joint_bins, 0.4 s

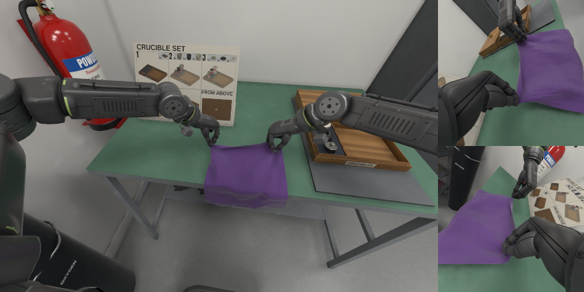R joints 98 44 -103 94 114 -49 -32, 537 -104 71, -1 0 -100, 29 96 0, 0, tips 14 33 105, 20 39 104, 6 42 107, -9 36 48, -19 34 44. L joints 107 44 -115 104 96 -38 6, 534 103 71, -1 0 -100, -62 79 1, 0, tips 13 -37 105, 19 -44 105, 6 -46 107, -8 -36 48, -19 -35 44. Torso joints 603. Base. Camera 134 12 475, 69 11 -72, 15 -99 0

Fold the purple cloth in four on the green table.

100 84 149 26 158 112 66 0 128 128 128 128 128 128 128 128 128 128 128 128 128 128 128 92 97 151 43 169 130 59 0 128 128 128 128 128 128 128 128 128 128 128 128 128 128 128 127 128 128 128
